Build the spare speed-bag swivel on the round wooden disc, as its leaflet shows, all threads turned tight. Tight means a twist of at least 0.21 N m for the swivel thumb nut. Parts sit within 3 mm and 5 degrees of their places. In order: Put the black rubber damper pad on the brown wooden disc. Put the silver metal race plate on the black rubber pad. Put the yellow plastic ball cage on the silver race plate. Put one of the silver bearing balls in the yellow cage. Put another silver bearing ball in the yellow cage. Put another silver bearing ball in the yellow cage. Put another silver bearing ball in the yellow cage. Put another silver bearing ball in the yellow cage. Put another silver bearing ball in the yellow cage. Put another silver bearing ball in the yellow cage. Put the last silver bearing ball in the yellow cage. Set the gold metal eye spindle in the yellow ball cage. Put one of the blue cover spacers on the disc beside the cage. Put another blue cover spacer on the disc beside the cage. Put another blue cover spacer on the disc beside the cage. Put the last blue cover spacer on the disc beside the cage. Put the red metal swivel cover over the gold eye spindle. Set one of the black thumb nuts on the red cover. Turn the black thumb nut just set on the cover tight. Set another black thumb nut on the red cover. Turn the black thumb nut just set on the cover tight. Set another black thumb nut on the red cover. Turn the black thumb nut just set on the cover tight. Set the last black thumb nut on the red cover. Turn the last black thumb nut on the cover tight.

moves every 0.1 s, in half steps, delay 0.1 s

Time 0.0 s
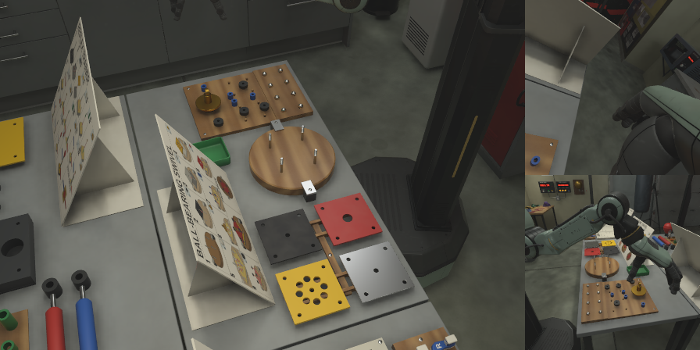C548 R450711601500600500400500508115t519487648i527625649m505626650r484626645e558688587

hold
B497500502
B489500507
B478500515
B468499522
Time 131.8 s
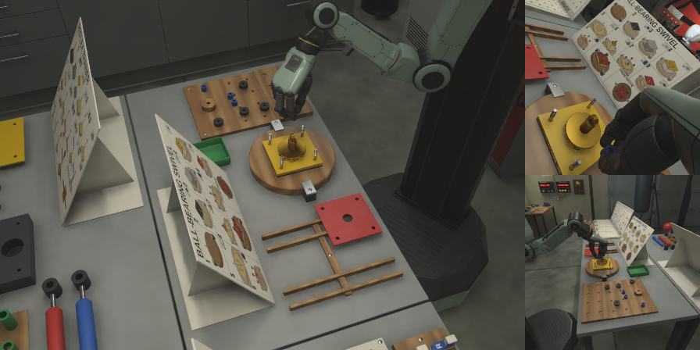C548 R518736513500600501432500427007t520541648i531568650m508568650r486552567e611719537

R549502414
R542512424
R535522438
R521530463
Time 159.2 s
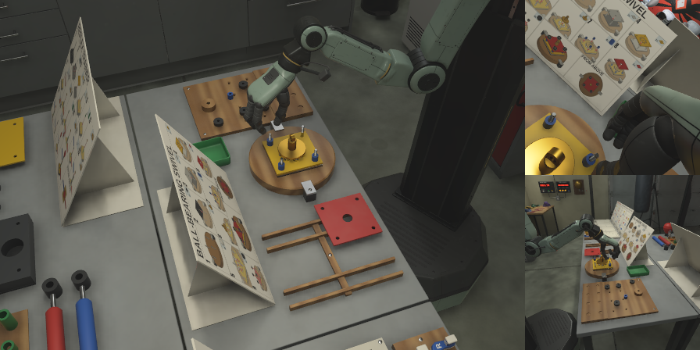C548 R497737515499600500409499459028t519532649i530580650m508580649r486548580e600717536

R454502589500530500500
R454506591502530501500
R456508590500530500500
R454508590502532501500
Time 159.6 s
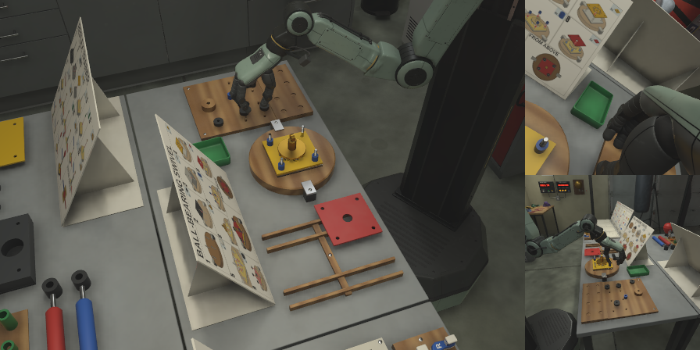C548 R487738535501600499402500481028t519532649i530580650m508580649r486548580e593715540

R454508589502532501500
R454510589501530503500
R454514589501530503500
R458528585502528501500
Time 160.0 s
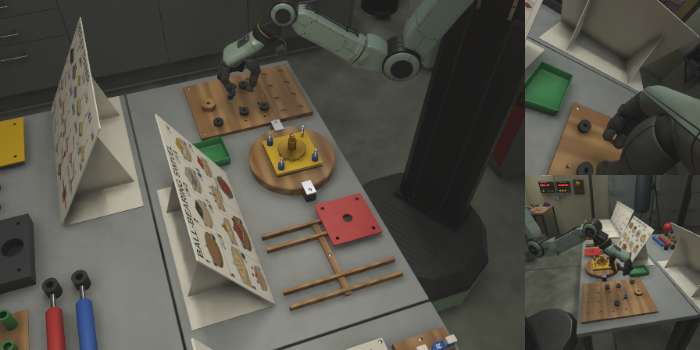C548 R477740555500600499400500505028t519532649i530580650m508580649r486548580e586712545

R463548572502524501500
R473558552501518503500
R487554527503510503500
R497540507504504501500
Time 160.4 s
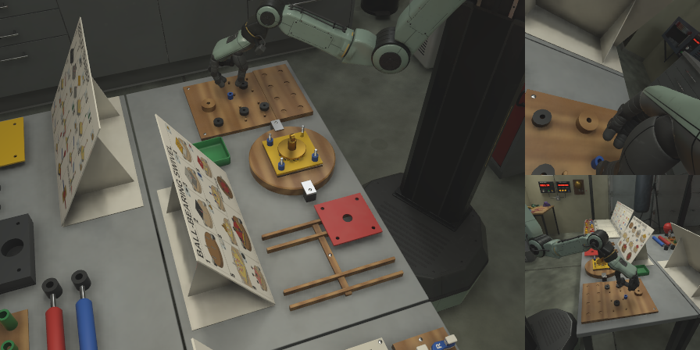C548 R470751569500600499402501521028t519532649i530580650m508580649r486548580e582710548

R501520498
hold
hold
hold
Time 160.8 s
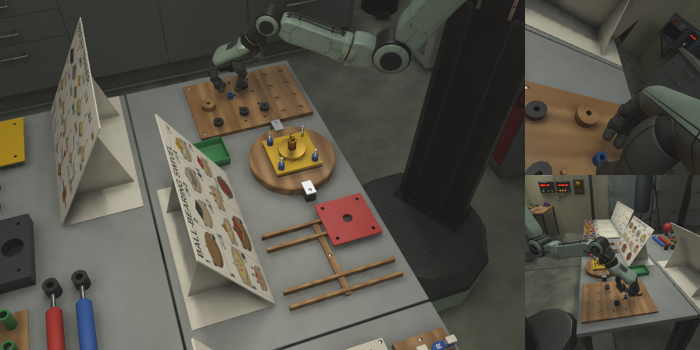C548 R470755570500600500403500522028t519532649i530580650m508580649r486548580e583710547

R500514500
R500526500
R502532501
R501530503
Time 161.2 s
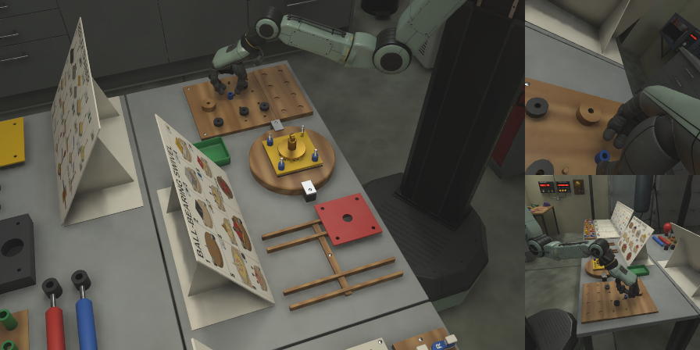C548 R470758570500600500402500522028t519532649i530580650m508580649r486548580e583710547

R502518501
R500504500
hold
hold
Rt500503500i500496500m500497500
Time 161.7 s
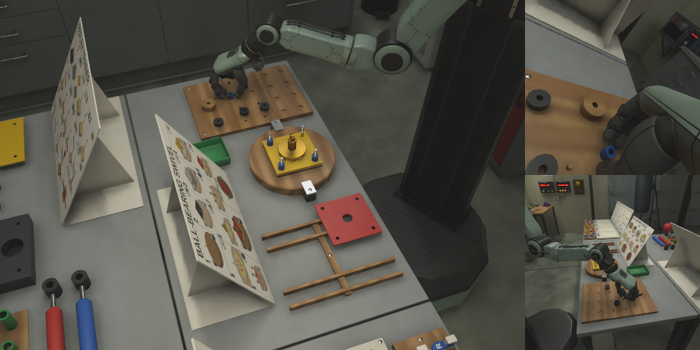C548 R470762570500600500402500522028t519532649i530580650m508580649r486548580e583710547

Rt500505500i500495500m500496500
Ri500495500m500496500
Rt500504500i500495500m500496500
Rt500504500i500495500m500496500
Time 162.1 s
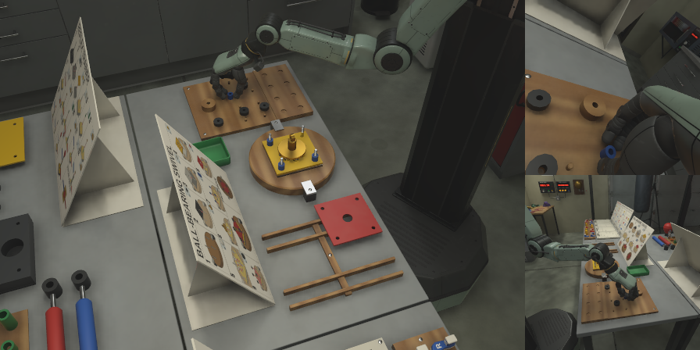C548 R470762570500600500402500522018t519537649i530574650m508575650r486548580e583710547

Rt500504500i500495500m500496500
Rt500504500i500494500m500496500
Rt500504500i500494500m500496500
Rt500499500i500499500m500499500
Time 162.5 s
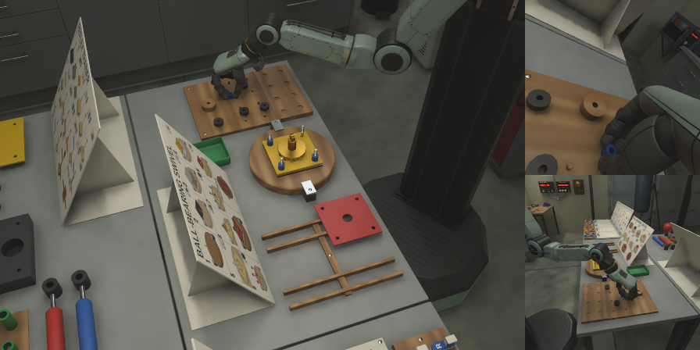C548 R470762570500600500402500522010t520540649i531568651m508571650r486548580e583710547

Rt500504499i500499499m500499499r500500499
Rt501508497i499498498m500498498r500500497
Rt501511496i499496498m500496498r500500496
R500492500t501510497
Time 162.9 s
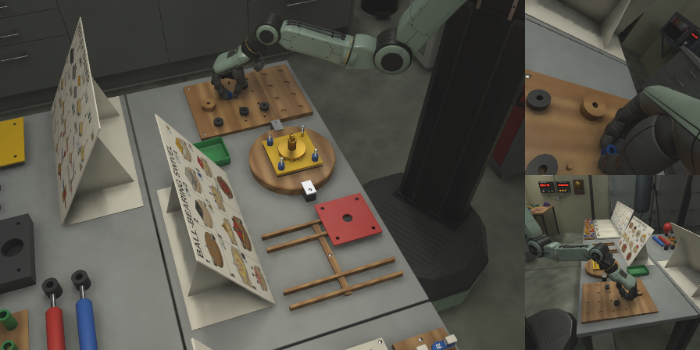C548 R470762570500600500402500522008t520542648i531569650m508571649r486548577e583710547

R500476500t500508498i499495499r500500497
R501450498r500500497
R503424497r500500497
R514414486i499495498r500501497
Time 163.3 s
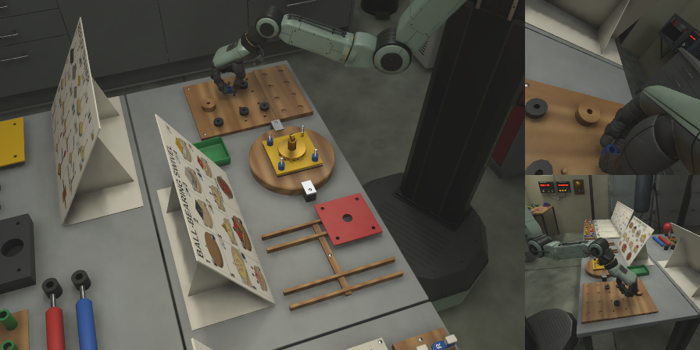C548 R470751570500600500403500522008t520543648i531568650m508570649r487548573e583710547

R532416467r500501497
R549434451
R563460437r500501497
R571480429
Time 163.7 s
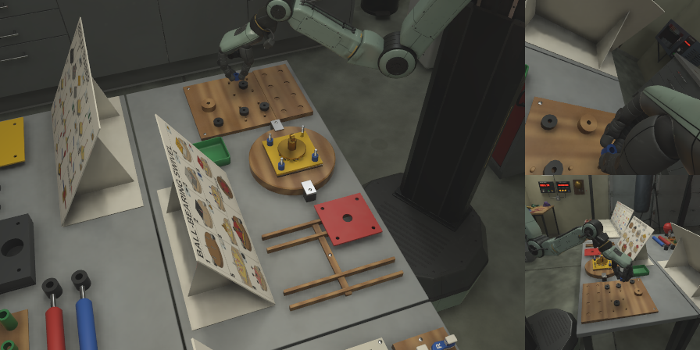C548 R480737560499600500403499522008t520542648i530568650m508570649r486550570e589713543

R572494425498500499500
R572500425r500501498
R574502426499500497500
R574502426
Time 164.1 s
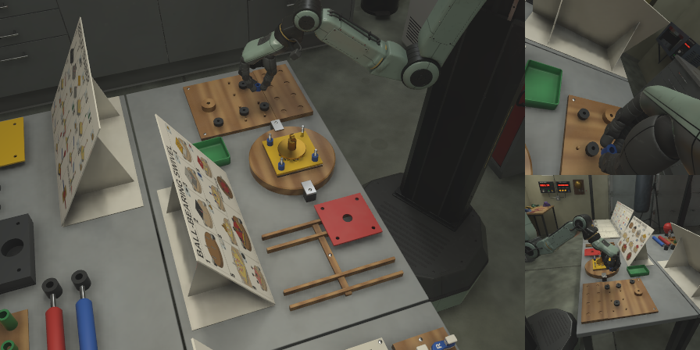C548 R496736543499600500403499523008t520542648i530568650m508570649r486551568e604718537

R574502426
R574502426
R575502424
R570506431
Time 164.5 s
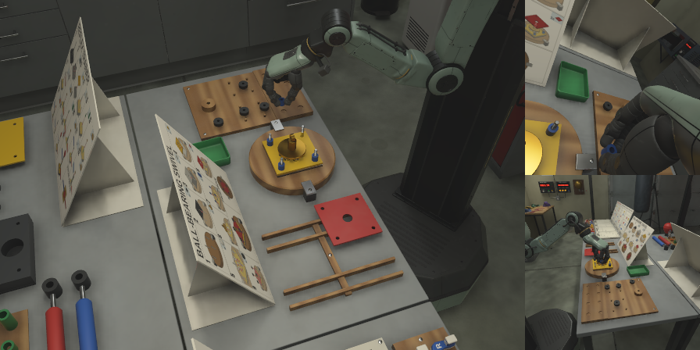C548 R512736527499600500403499523008t520542648i530568650m508570649r486551567e618720535

R560518440
R543528457
R521534478
R507530494
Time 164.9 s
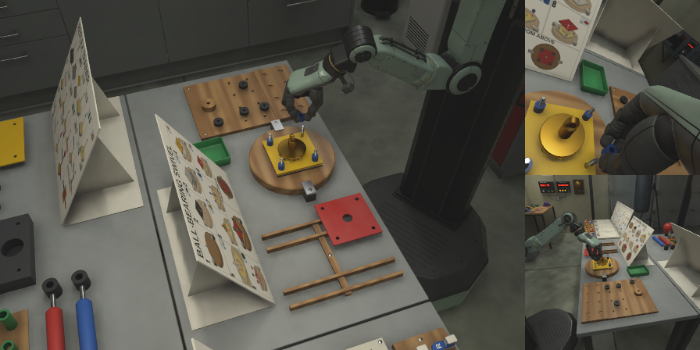C548 R522741517499600500403499523008t520542648i530568650m508570649r486551567e627720537

hold
hold
R500500500
hold
R500502500
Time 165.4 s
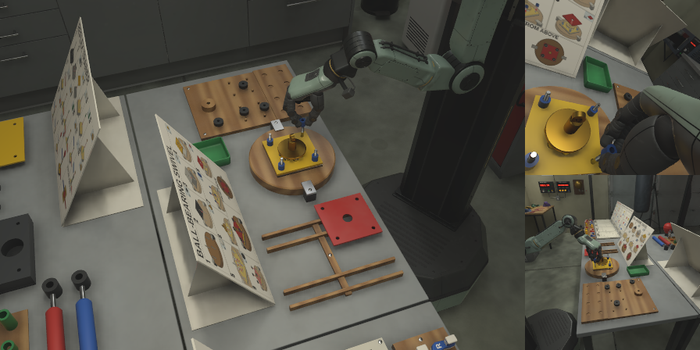C548 R522743517500600500403500523008t520542648i530568650m508570649r486551567e628720537

R501506498
R501510498
R501510498
R501510498
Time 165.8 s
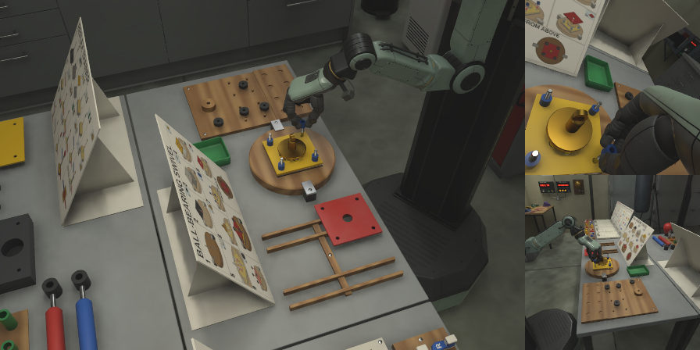C548 R522745517500600500403500522008t520542648i530568650m508570649r486551567e629720537

R500510500
R500510500
R500512500
R500512500
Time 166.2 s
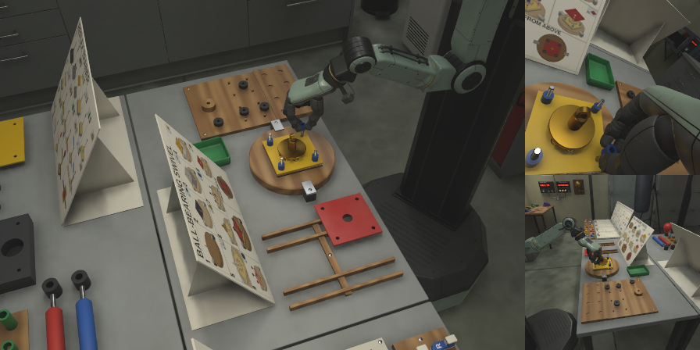C548 R522747517500600500403500522008t520542648i530568650m508570649r486551567e630720538

R500510500
R500510500
R500510500
R500510500
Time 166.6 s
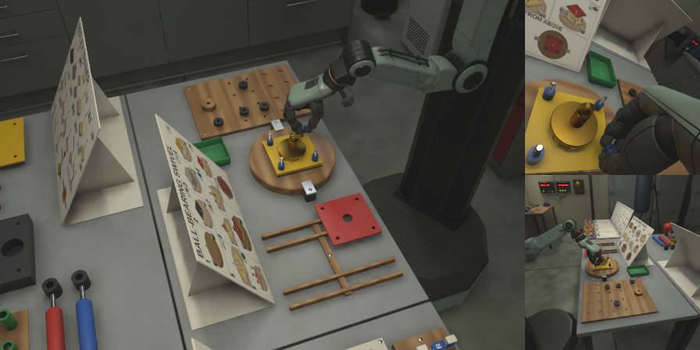C548 R522750517500600500403500522008t520542648i530568650m508570649r486551567e631720538

R500510500
R500510500
R500510500
R500510500
